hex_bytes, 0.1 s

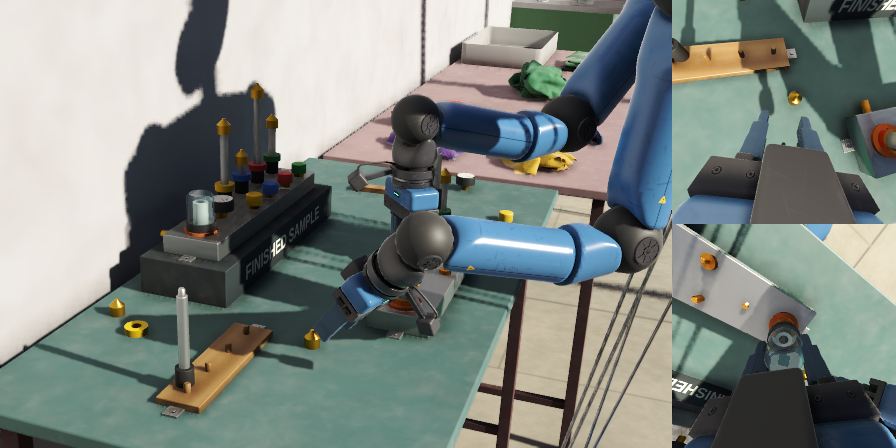R 129 538 1297, 0 100 0, 37 0 -93, 46. L 17 588 1154, -49 77 42, 65 0 76, 42. Base. Camera 655, 1 35 94, 100 -3 0

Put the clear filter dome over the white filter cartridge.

7FD800861800800800A7E8008008008008008008EF800800800
